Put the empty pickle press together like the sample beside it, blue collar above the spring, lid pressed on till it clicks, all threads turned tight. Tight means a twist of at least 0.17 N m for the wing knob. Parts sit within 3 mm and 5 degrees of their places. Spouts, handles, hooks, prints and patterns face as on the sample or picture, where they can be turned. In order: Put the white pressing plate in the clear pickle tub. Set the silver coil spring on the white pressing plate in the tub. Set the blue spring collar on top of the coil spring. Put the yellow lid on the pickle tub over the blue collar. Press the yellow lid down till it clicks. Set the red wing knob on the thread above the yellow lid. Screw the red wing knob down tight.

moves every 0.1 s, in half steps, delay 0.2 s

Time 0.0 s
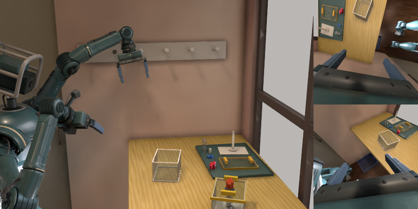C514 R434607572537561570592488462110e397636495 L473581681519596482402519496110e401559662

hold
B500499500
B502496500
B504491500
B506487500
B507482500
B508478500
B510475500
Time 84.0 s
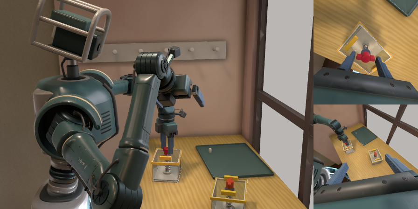C514 R514565501537561570592488462110e476593423 L509644612502600500556499417060e466586675

L500500500500390500500
L500500500498390500500
L500500500498392500477
L500500500500410502500
L500500500500434502500
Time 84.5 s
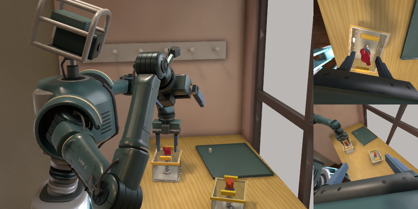C514 R514565501537561570592488462110e476593423 L509644612502600499600498501055e466587675

L500500500500462500500
hold
hold
hold
L500500500500530500483
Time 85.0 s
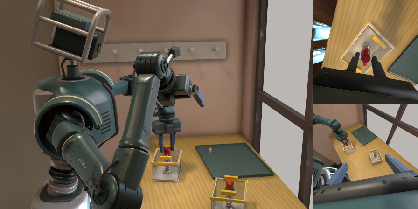C514 R514565501537561570592488462110e476593423 L509644612502600500595498532037e466588675

L500500500500562500500
L498502500500586500500e502490499
L498504500500600500500
L498504500500606500500
L498504500500608500494
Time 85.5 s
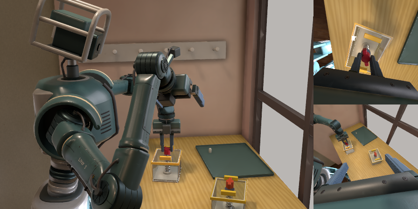C514 R514565501537561570592488462110e476593423 L508644612502600499595498468025e466586675

L498504500502610500500
L498504500502610499500
L496504501500610500500
L498504501500610500500
L498504501500608500500e500496498
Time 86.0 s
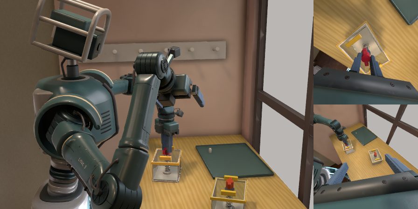C514 R514565501537561570592488462110e476593423 L508644612502600500536499407025e466586675

L498504501500608500500
L498504501500608500500
L498504501502608500500
L500504502502610500500e502496500
L500504502500610500500
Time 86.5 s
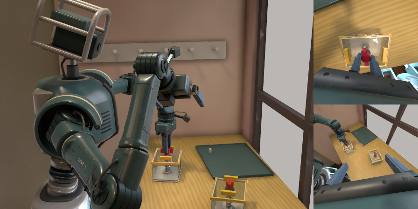C514 R514565501537561570592488462110e476593423 L508644612502600500443501418025e466586675

L500504502500608500500
L500504502502608499500
L501504502502608499500
L502504500500610500500e502494500
L502504500500610500500
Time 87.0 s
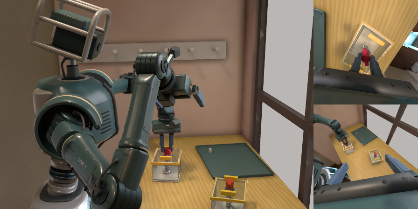C514 R514565501537561570592488462110e476593423 L508644612502600500400502502025e466585675

L502504500500608498500
L502504500500608498500
L502504500500608498500
L502504500500610498500
L502504500500610498500e502492499
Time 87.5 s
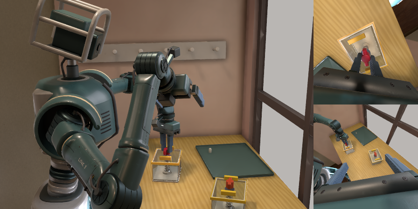C514 R514565501537561570592488462110e476593423 L508644612501600500446501584025e466585675

L502504499500608498500
L502504499500608498500
L500504500500610500500
L500504500500606500500
L500502500502584500500
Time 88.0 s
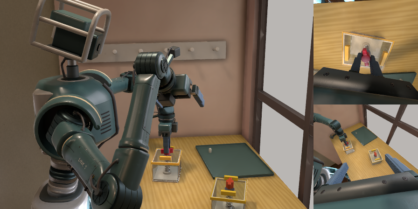C514 R514565501537561570592488462110e476593423 L508644612502600499548500588025e466583675

L500500500502554500535
L500500500500502500500
L500500500500454498500
L500500500500418500500
L500500500500398500500e502496499
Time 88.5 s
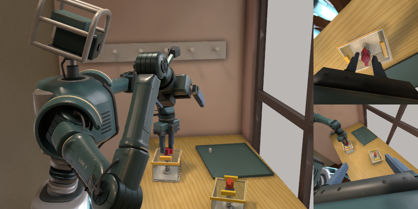C514 R514565501537561570592488462110e476593423 L508644612502600500562499579047e466584675

L500500500500390500500
L500500500500388500500
L500500500498388500500
L500500500498390500500
L500500500500390500500
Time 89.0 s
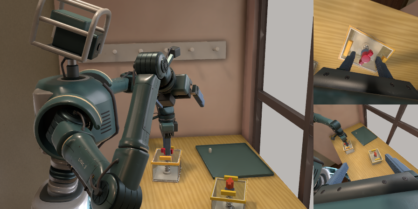C514 R514565501537561570592488462110e476593423 L508644612502600500462501592060e466584675

L500500500500388502500
L500502500500388502500e500500502
L500500500498388500500
L500500500500390500500
L498500500500390500500
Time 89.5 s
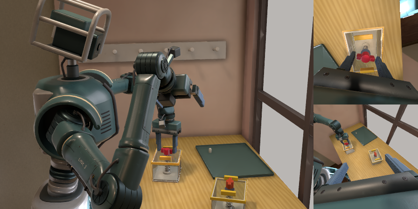C514 R514565501537561570592488462110e476593423 L508644612502600500404502527060e466585675

L500500500500390500500e500500500
L500500500500388500500
L500500500500388500500
L500500500498390500500
L500500500498390500500e498496501
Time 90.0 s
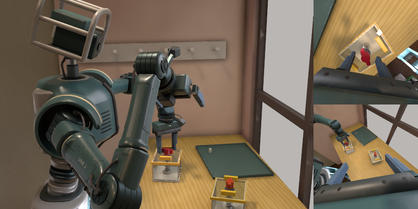C514 R514565501537561570592488462110e475593423 L508644612501600500425501434060e466586675

L500500500500392500477
L500500500500410500500
L500500500500434500500
L500500500500462500500
hold
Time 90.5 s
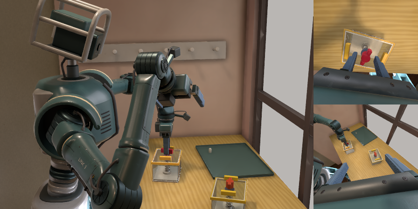C514 R514565501537561570592488462110e476593423 L508644612502600500499500400041e466586675

hold
hold
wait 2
L500500500500530500483
L500500502500560500500
L500502502500588500500
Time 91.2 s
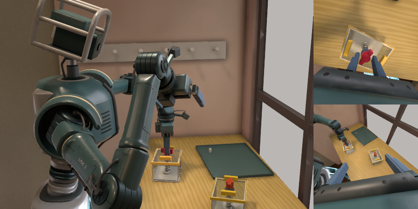C514 R514565501537561570592488462110e476593423 L508644612502600500498500400033e466586675

L500502502500602500500
L500504502500610500500
L502504500500612500494e502492500
L502504500502612500500
L502504500500614498500
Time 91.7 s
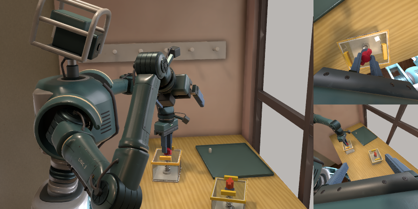C514 R514565501537561570592488462110e476593423 L508644612502600499427501431025e466585675

L501504502500614498500
L501504502500612498500
L502504500502612499500
L502504500502612499500
L502504500500612498500e500496500
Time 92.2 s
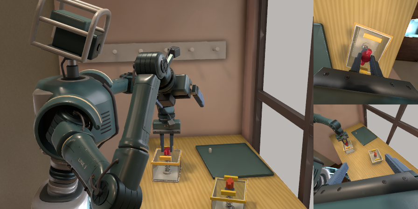C514 R514565501537561570592488462110e476593423 L509644612502600499403502525025e466585675

L502504500500612500500
L502504500500612500500
L500504500500614498500
L500504500500614498500e500496500
L500504500500612498500
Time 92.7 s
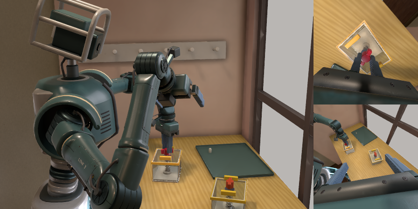C514 R514565501537561570592488462110e476593423 L509644612502600499480501598025e466584675

L500504500502612500500
L500502500502608500500
L500502500500586500500
L500500500500558498535
L500500500500520498500
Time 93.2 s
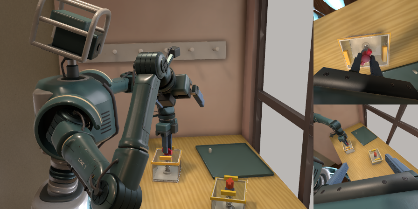C514 R514565501537561570592488462110e476593423 L509644612501600499562500578025e466584675

L500500500500484500500e502494499
L500500500500440502500
L500500498500408500500
L500500500500392500500
L500500500500390500500
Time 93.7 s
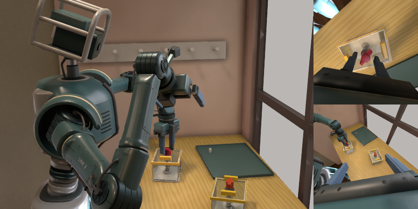C514 R514565501537561570592488462110e476593423 L509644612502600500545500589060e467584675

L500500500500390500500
L500500500500392500500e500498502
L500500500498390500500
L500500500498390500500
L500500500500390502500
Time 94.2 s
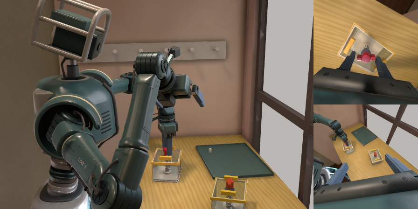C514 R514565501537561570592488462110e476593423 L509644612502600500450501587060e467584675

L500500500500390502500
L500500500500390500500e500496502
L500500500500390500500
L500500500498390500500
L500500500498390500500
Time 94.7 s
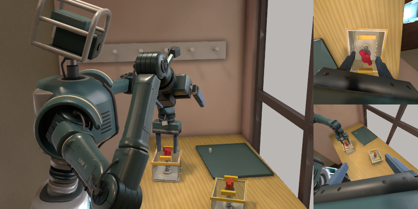C514 R514565501537561570592488462110e476593423 L509644612502600500401502516060e467584674

L500500500500390500500
L500500500500390500500
L500500500500390500500
L500500500500390500500e500496502
L500500500500390500500
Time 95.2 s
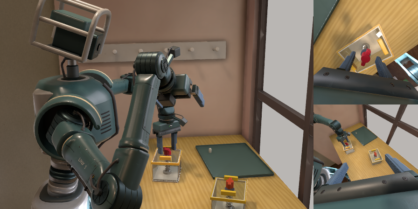C514 R514565501537561570592488462110e476593423 L509644612502600500433501426060e466586675

L500500500498390500500
L500500500498390500500
L500500500500390502500
L500500500500390502500
L500500500500390500500
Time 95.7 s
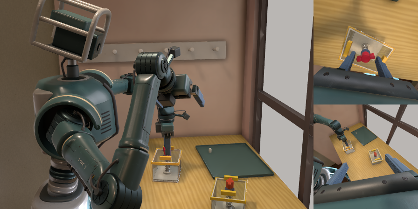C514 R514565501537561570592488462110e476593423 L509644612502600500525499403060e466586675

L500500500500390500500e500500500
L500500500500390500500
L500500500500390500500
L500500500500396500477
L500500500500422500500
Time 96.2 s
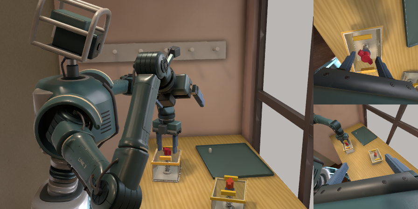C514 R514565501537561570592488462110e475593423 L509644612502600500595498468060e466587674

L500500500498452500500
L500500500498478500500
hold
hold
hold
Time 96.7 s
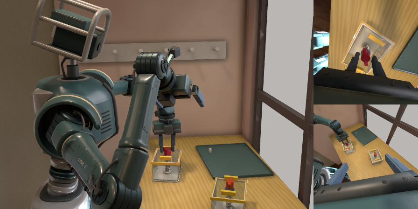C514 R514565501537561570592488462110e475593423 L509644612502600499598498517037e466588675

hold
L500500500502530500481e504490501
L500500500502560500500
L500502500500586500500
L498504500500598500500
L498504500500602500500
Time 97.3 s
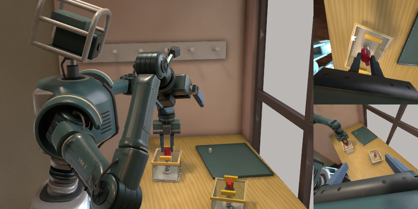C514 R514565501537561570592488462110e476593423 L509644612502600500598498481025e466586675

L498506500500604500500
L498506500500606500492
L496508499500606500500
L496510499500604500500
L496510501500604500500e500492500
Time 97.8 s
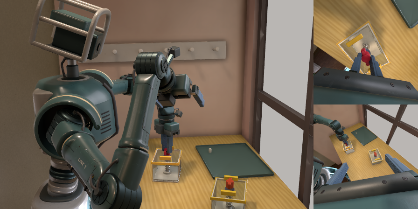C514 R514565501537561570592488462110e476593423 L508644612502600499534499406024e466587675

L498512501500604500500
L498512501502604500500
L498514501502598500500
L498514501500590500500
L498514501500578500500
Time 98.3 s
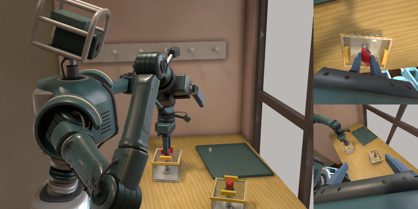C514 R514565501537561570592488462110e476593423 L508644612502600500454500411024e466585675

L498514501500568500500
L498514501502562500500
L498514501502558500500
L498514501500546500500
L502500500500486500500
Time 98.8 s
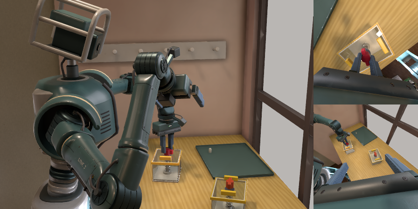C514 R514565500537561570592488462110e476593423 L509645612502600500411501454024e466585675

hold
hold
hold
hold
L498508500500508500500
L498512500500518500500
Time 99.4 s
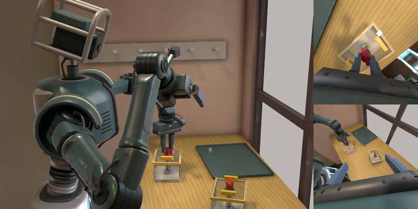C514 R514565501537561570592488462110e476593423 L509644612502600500414501449024e466586675

L500514502500528500500
L500514502500532500500
L500514502500522500500
hold
hold
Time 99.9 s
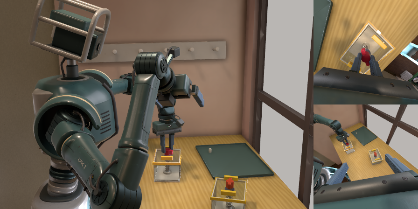C514 R514565500537561570592488462110e476593423 L509645612502600499406501465024e466586675

L498508501500502500500
L498502501500498500518
hold
L500500500
hold
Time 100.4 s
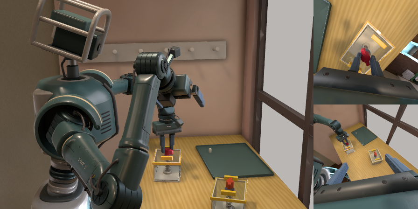C514 R514565501537561570592488462110e476593423 L509645612502600499407501464037e466586675

L500496500500500500528
L500484500
L500466500
L500442500
L496422501
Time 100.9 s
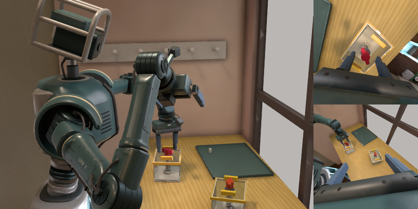C514 R514565501537561570592488462110e476593423 L509641612502600499407501464069e466585675

L486416499
L478422497
L478440497e500476502
L484462498e500482500
L492482498e500492498
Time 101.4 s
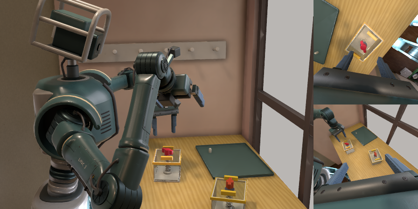C514 R514565501537561570592488462110e476593423 L505622612502600499407502464070e465579675

Le500496498
L500500500
hold
hold
hold
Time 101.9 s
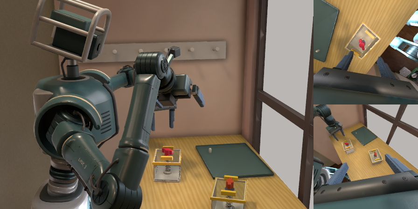C514 R514565501537561570592488462110e476593423 L504620611502600499407501464070e465578676

hold
hold
hold
hold
hold
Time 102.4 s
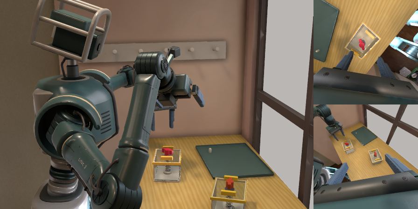C514 R514565501537561570592488462110e476593423 L504620612502600499407501464070e465578676

hold
hold
hold
hold
hold
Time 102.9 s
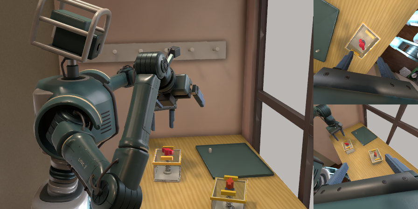C514 R514565501537561570592488462110e476593423 L504620612502600499407501464070e465578676

done
